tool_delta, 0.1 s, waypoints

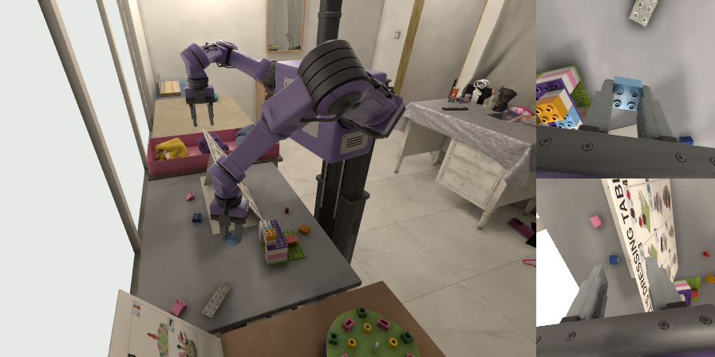R -234 324 914, 0 100 0, 97 0 24, 47. L -101 535 550, 0 100 0, -99 0 17, 30. Base. Camera 667, 0 53 85, 100 0 0

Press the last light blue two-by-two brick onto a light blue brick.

R500500500500500500500 L473474481500500483470 B500500500
